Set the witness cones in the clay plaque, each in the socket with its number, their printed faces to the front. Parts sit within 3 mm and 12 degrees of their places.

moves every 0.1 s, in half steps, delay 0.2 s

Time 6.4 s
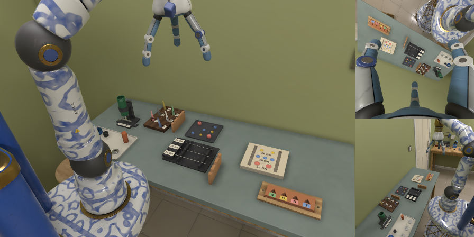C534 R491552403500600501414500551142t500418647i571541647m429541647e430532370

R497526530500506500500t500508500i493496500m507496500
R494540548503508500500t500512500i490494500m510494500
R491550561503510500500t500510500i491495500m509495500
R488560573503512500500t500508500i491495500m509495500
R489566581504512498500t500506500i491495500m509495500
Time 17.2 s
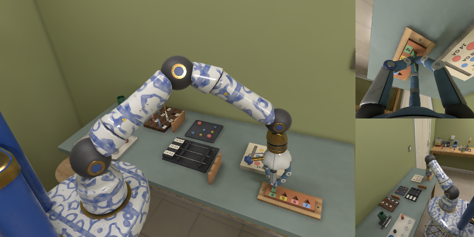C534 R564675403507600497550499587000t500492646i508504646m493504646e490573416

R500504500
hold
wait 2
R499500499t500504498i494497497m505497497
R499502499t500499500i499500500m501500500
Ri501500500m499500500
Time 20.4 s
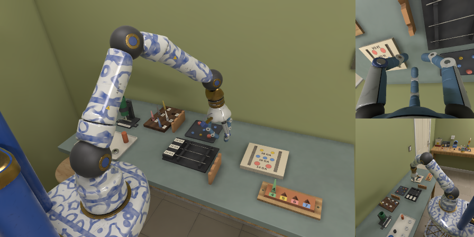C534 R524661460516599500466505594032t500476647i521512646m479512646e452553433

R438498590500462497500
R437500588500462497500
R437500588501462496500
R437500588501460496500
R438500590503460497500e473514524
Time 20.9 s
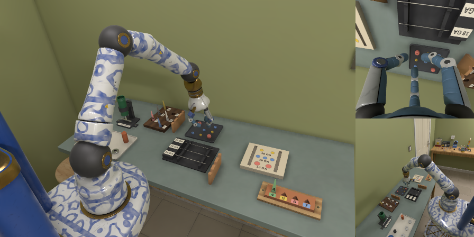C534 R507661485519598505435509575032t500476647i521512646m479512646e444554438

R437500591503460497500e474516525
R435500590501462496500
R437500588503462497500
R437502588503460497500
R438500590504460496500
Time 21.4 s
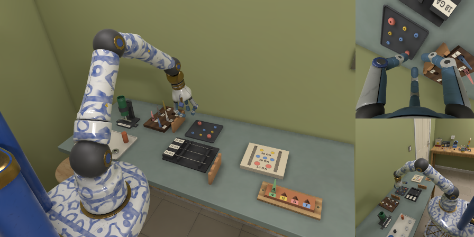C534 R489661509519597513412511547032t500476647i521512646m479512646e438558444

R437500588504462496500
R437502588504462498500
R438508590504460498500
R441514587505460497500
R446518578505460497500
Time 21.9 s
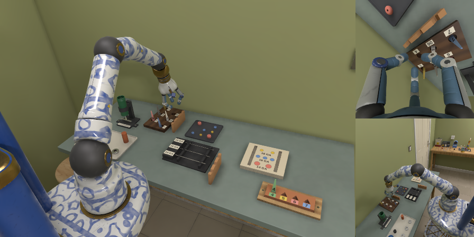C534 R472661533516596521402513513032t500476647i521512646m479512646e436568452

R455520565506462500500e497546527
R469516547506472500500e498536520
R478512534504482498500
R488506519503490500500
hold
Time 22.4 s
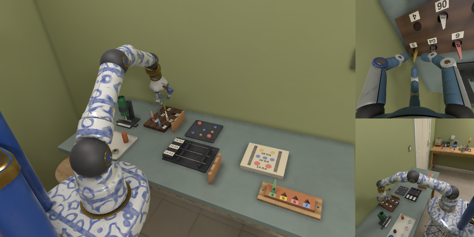C534 R460666551510595529403515483032t500476647i521512646m479512646e436579459

R500500500
hold
R500500500
hold
R500504500t500503500i498499500m502499500
R502518504t500505500i497498500m504498500
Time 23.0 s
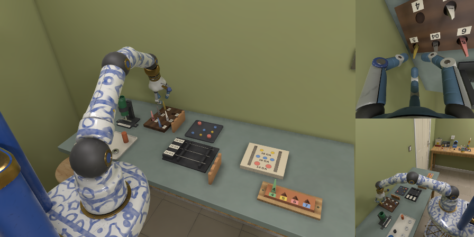C534 R459666553509595530403515480032t500476647i521512646m479512646e436580459

R505536507t500505500i497498500
R506544511t500505500i497498500m504498500
R503542511t500505500i496498500m504498500
R502532510t500505500i496498500m504498500
R503520505t500505500i496498500m504498500
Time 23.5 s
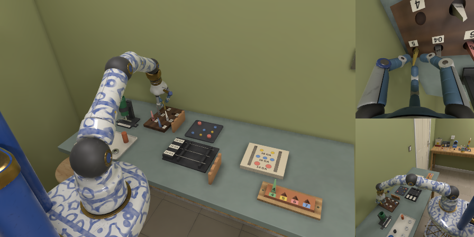C534 R460675555509595530403515480021t500483647i517510646m484509646e437587462

Rt500505500i496498500m504498500
R500502500t500505500i496498500m504498500
Rt500505500i496497500m504498500
Rt500505500i496497500m504497500
Rt500505500i496497500m504497500
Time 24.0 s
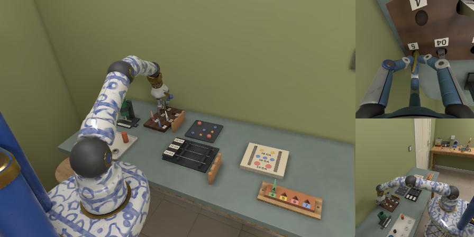C534 R460678556509595530403515480007t500491647i511507646m489506646e438589463

R500498500t500502500i496497500m504497500
R500492500t500503498i497498498m503498498
R500484500t500506496i493496495m507496495
R499472499t500510494i489494492m511494492
R500466500t500509495
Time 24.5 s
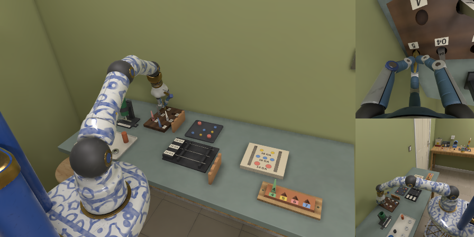C534 R460676556509595530403515480002t500493647i509505647m492505647e438589463

R500476500i490494494m510494494
hold
R500498500
hold
hold
hold
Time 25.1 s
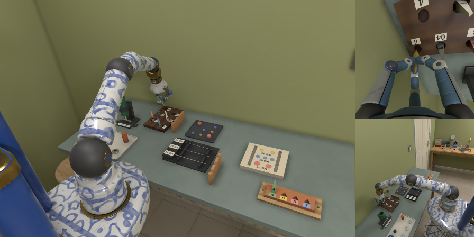C534 R460671556509595530403515480001t500494646i508505646m492505646e437586462

R501474499
R504448493
R521434471499508499500
R539438444497518500500
R554458422497530500500
R560482412497536500500
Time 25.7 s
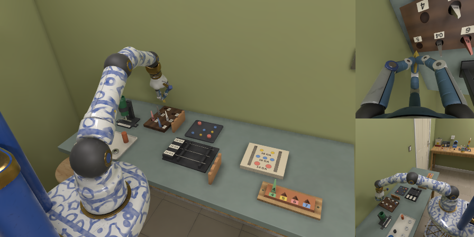C534 R463661552511595529403516484001t500494646i508505646m492505646e438575457

R563496409497540500500
R565498410496540502500e496458469
R566498409496540502500
R563500409497540500500
R563500409497540500500
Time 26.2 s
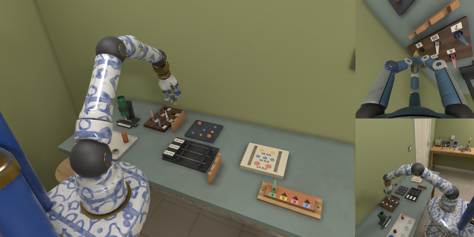C534 R479657528518596523402514516000t500494646i508505646m492505646e438561447

R565500410496540502500
R565500410496540502500
R565498410497540500500
R565498410497540500500
R565498410496540502500e511492488
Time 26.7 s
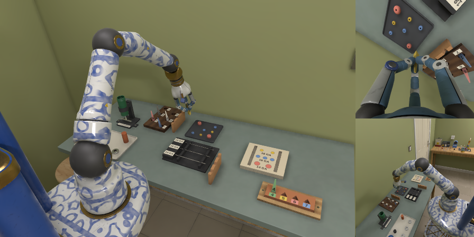C534 R497657504524596513415514551000t500494646i508505646m492505646e440554440

R565500410497540503500
R563500412499540501500
R565500410499540501500
R565498410497540503500
R565498410497540503500
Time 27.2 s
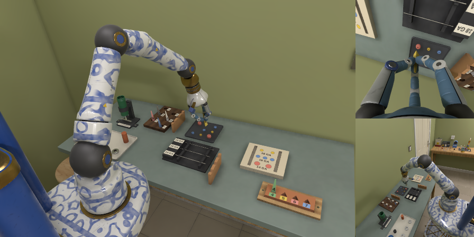C534 R514657479525597503439513578000t500494646i508505646m492505646e446552435

R565500410499540501500
R565500410499540501500e531510496
R565500410499540501500
R563500412499538501500
R565498410499538501500
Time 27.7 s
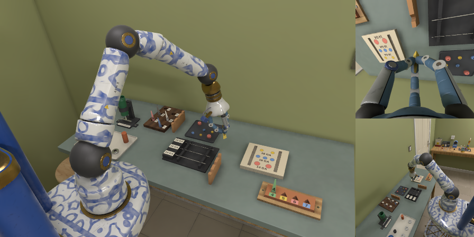C534 R531657455522597493471513595000t500494646i508505646m492505646e455554433

R565500410499540501500
R565500410500540500500
R565500410501540501500i491493494m509495495
R566498409501540501500e557534484
R565498410500538500500
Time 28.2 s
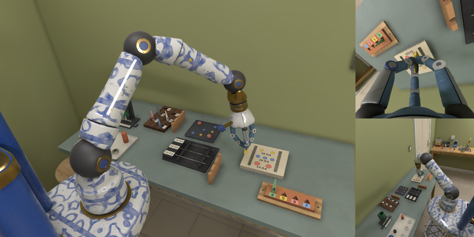C534 R549657431516598486507513599000t500494646i508505646m492505646e469559429

R565502410500538500500
R565508410501540501500
R561520415501538501500
R546544434500524500500
R532562456500510500500
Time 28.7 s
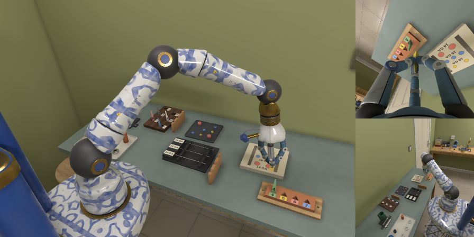C534 R566658406508598483542512590001t500494646i509505646m492505646e486571421

R516558476
R507544493
R499526501
R499510501
hold
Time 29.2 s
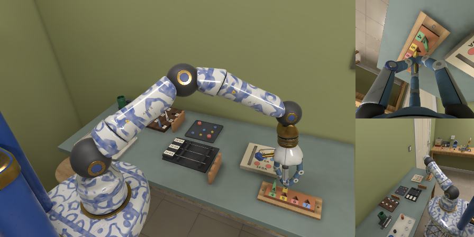C534 R572672398506598482549513586001t500494646i509505646m492505646e493580418

R500500500
hold
hold
R500506500501502499500
R500514500
R500516500
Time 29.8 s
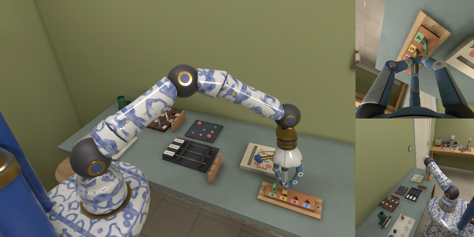C534 R572673398507598483549512586001t500494646i509505646m492505646e493580418

R500516500
R500512500e500510508
R500508500
hold
hold
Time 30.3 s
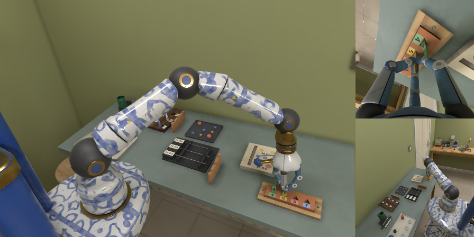C534 R572676398507598483550512586001t500494646i509505646m492505646e494582419

hold
R499502501t500504498i495497497m505497497
Rt500499500i499500500m501500500
Ri501500500m499500500
Rt500499500i501501500m499501500
Rt500498500i502501500m498501500
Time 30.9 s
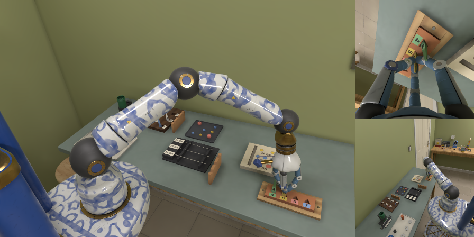C534 R572677398507598483549512586004t500492647i510506646m491506646e494582419

Rt500497500i502501500m498502500
Rt500490500i507504500m493504500
R500498500t500485500i512507500m488507500
R500490500i509505500m491505500
R500478500i505503500
R500464500
R499450501
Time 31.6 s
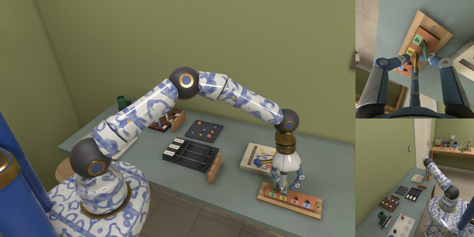C534 R572676398507598483549512586030t500477647i520512646m480512646e494581419

R492438509500498500500m499500500
R481436518501494501500
R458452543501488501500
R434476567501484501500
R422490581501482501500
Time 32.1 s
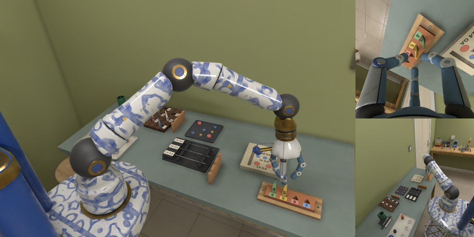C534 R569661401508598484547511588032t500476647i521512646m479512646e487571420

R422496581503482503500e437460535
R422500581503482503500e438468533
R422500583502482504500
R424500582502482504500
R424500579503482503500
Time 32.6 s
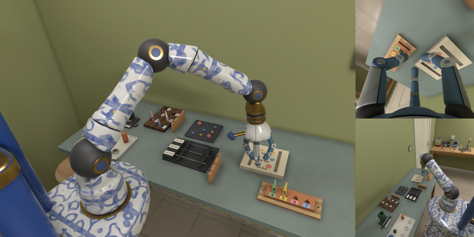C534 R549660423509599487531509595032t500476647i521512646m479512646e469560429

R422500581503482503500
R421500582502482504500
R424500582502482504500e450486517
R424500582504482504500e451488515
R422500581504482504500
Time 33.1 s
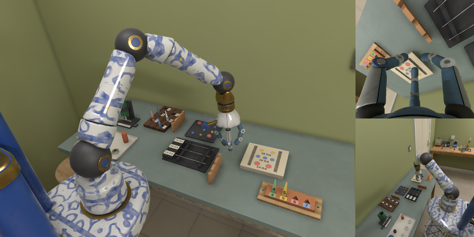C534 R528660445509599490515508599032t500476647i521512646m479512646e455554433

R425498581503482503500
R424500582502482504500
R424500582502482504500
R422500581502482504500
R422500581503482503500e461506519
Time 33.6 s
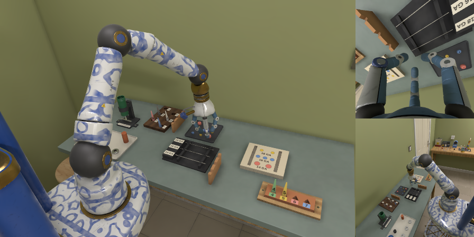C534 R507660467508600494498506600032t500476647i521512646m479512646e443552436

R424500582503482503500
R424500582502482504500
R425500581502482504500
R424500582503482503500
R422500581503482503500
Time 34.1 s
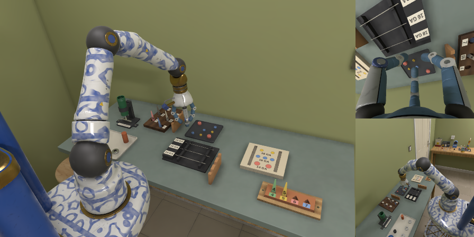C534 R486660488506600496481505598032t500476647i521512646m479512646e434555442

R422500581502482504500e472524526
R424500582502482504500e473530530
R424502582502482504500e476534530
R425508581502482504500e480540531
R426516579503480503500e483546533
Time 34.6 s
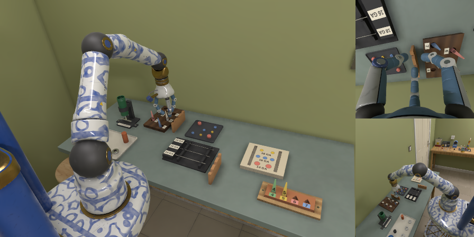C534 R465660510504600498465503594032t500476647i521512646m479512646e427562449

R434522570503482503500e488546532
R445524558502482504500e492546530
R461520543502486504500
R473516530503492503500
R485508516
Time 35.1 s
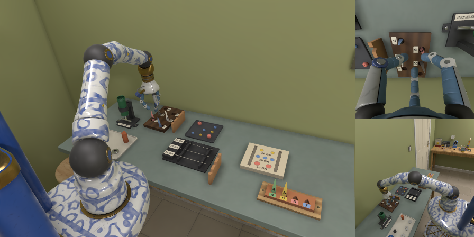C534 R448664529501600499449502586032t500476647i521512646m479512646e424574457

R493502507501498501500
hold
hold
hold
R501518499500498500500t500505500i496498500m504498500
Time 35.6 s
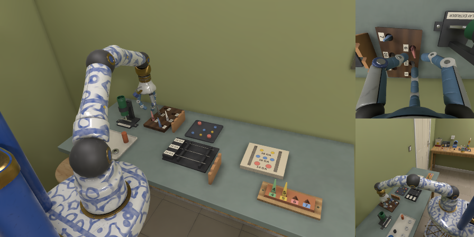C534 R445666532500600500447500585032t500476647i521512646m479512646e424576459

R500538497500496500500
R500548497500496500500t500505500i496498500m504498500
R500544500t500505500i496498500m504498500
R500534500t500505500i496498500m504498500
R500520500t500505500i496498500m504498500
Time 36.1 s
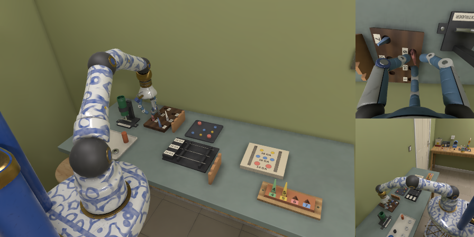C534 R445675532500600500445500583022t500482647i517510646m483510646e424580460

Rt500505500i496497500m504497500
Rt500505500i496497500m504497500
R500500500t500505500i496497500m504497500
Rt500505500i496498500m504498500
Rt500505500i495498500m505498500
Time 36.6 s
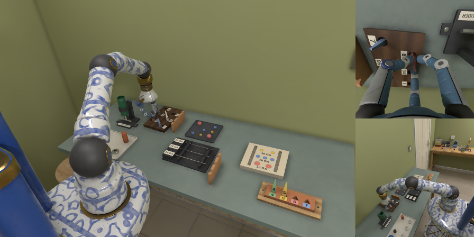C534 R445678532500600500445500584008t500490647i511506647m489506647e424581461

R500498500t500505500i495498500m505498500
R500490500t500502499i498498499m503498499
R500482500t500505496i494496495m506496495
R500472500t500508494i489494492m511493492
R500468500t500509495i489494493
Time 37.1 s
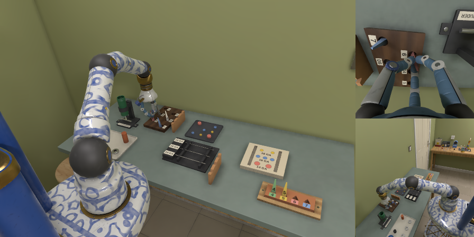C534 R445676532500600500445500584002t500493647i509505647m491505647e424581461

R500476500
Rt500508496
hold
hold
R501474499
R505448494
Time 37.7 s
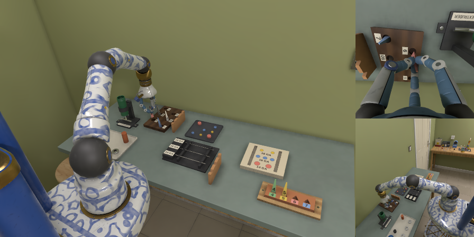C534 R445671532500600500445500584000t500494646i508504646m492505646e424578459

R526434475500504500500
R550438451500508500500e508442464
R566458433500512500500
R572482422499516501500
R578496419497518500500
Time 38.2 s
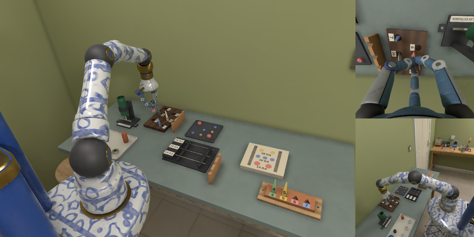C534 R452658525500600501448499586000t500494646i508504646m492505646e426566452

R578498419499520499500
R578498419499520499500
R578498419497518500500e526476475
R579500421497518500500e526480477
R576500421500518500500e530482476
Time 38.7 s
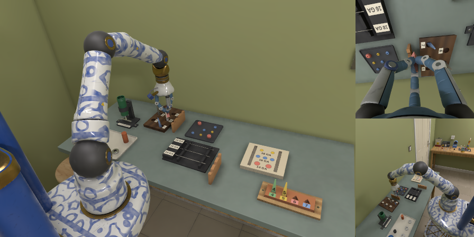C534 R472657503500600500464500593000t500494646i508504646m492505646e433556443

R578498419500518500500e533484476
R578498419499518499500
R578500419497518500500
R578500419497520500500
R579498421500520500500
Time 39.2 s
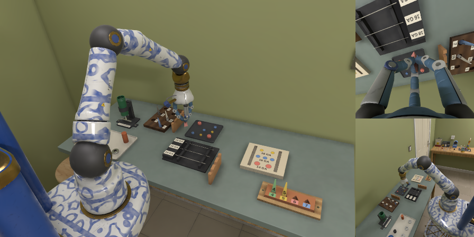C534 R493657482500600500480500598000t500494646i508504646m492505646e442552436

R576498421500518500500
R576500421499518499500e538504488
R578500422499518499500e539508489
R578500422500518500500e545510486
R578500419500518500500e549512485
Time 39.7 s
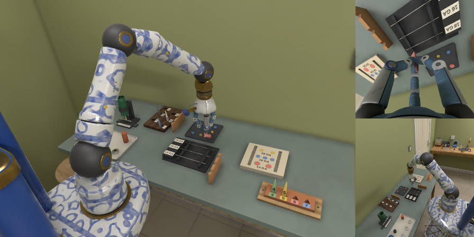C534 R514657461499600500497500600000t500494646i508504646m492505646e453552432

R578500419499518499500e549516485
R578500419499520499500e551518482
R578500419500520500500e554522482
R576498421500518500500
R576500421499518499500
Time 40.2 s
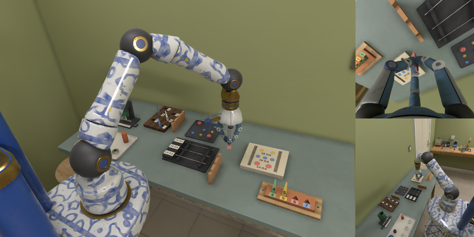C534 R535657439499600499515501599000t500494646i508504646m492505646e467557427

R578500422499518499500
R579500421500518500500
R578500419500518500500
R578500419501518499500
R576502421500518497500e559552459
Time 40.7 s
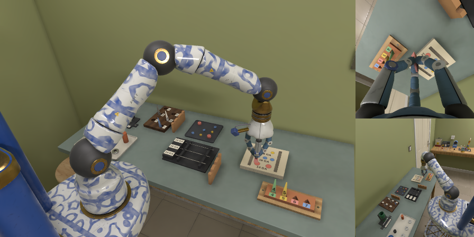C534 R556657418498600499531501595000t500494646i508504646m492505646e484566418

R575510422499520499500e560562454
R571522427500518500500e560570449
R558544442501512499500
R538564461
R518560483
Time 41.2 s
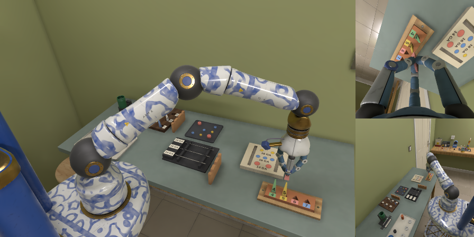C534 R576660397497600500546502589000t500494646i508504646m492505646e500583405

R505546494
R500526500
hold
R499502501
R500500500
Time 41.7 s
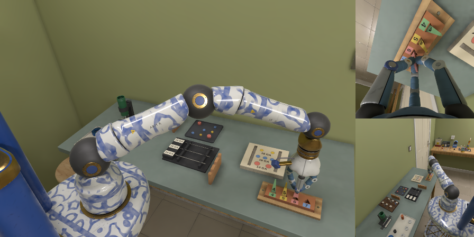C534 R580672394498600500547501588000t500494646i508504646m492505646e503590403

hold
hold
R500506500
R500512500499500501500
R500514500
